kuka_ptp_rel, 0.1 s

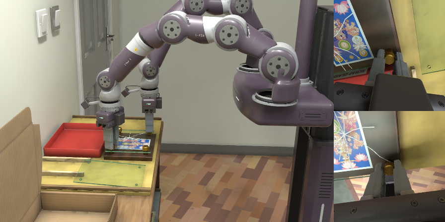R joints -16 33 42 77 0 28 -166, 448 -79 61, -1 0 -100, 4 -100 0, 20. L joints -12 60 15 61 0 44 166, 562 85 61, -1 0 -100, 43 90 0, 20. Torso joints 747. Base. Camera 338 1366 613, 3 -95 -32, -100 -4 1

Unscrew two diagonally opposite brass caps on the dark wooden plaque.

R: PTP_REL {A1 -0.08, A2 -0.02, A3 0.01, A4 0.03, A5 -0.01, A6 0.01, A7 0.23}
R: GRIP(0.0)
L: PTP_REL {A1 0.00, A2 -0.03, A3 0.03, A4 0.03, A5 0.00, A6 -0.06, A7 -0.15}
L: GRIP(0.0)
